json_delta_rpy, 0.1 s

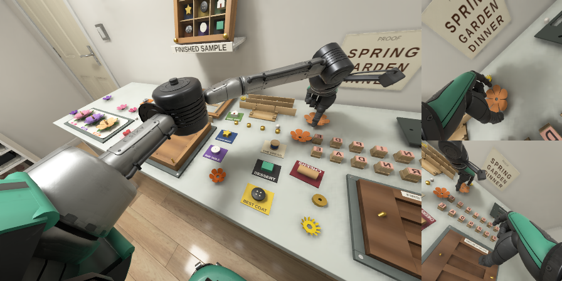R 481 -216 969, 0 0 -100, 100 -1 0, 57, tips 15 -2 124, 15 96 125, 6 43 74, -10 40 66, -22 39 59. L 710 -28 844, 0 -1 -100, -99 14 0, 47, tips 15 -4 125, 15 -89 126, 6 -43 74, -10 -40 66, -21 -39 60. Base. Head 31 30. Camera 201 47 1165, 57 45 -69, 50 -86 -15

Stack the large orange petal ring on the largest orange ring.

{"right": {"grip": 0.60}}
